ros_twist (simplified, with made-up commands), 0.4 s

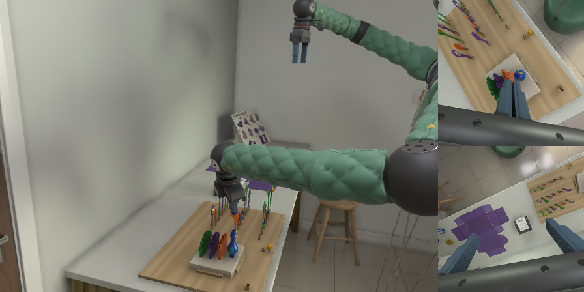R 633 -107 664, 0 0 -100, 0 100 0, 110. L 626 485 223, 7 -43 -90, -76 56 -33, 2. Camera 198 1366 688, 46 -84 -26, -87 -49 3

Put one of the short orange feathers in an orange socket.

right_twist: {linear: {x: 0.000, y: 0.000, z: 0.000}, angular: {x: 0.00, y: 0.00, z: 0.00}}
right_gripper: {position: 0.110}
left_twist: {linear: {x: 0.023, y: 0.138, z: -0.052}, angular: {x: -0.41, y: 0.65, z: 1.26}}
left_gripper: {position: 0.000}
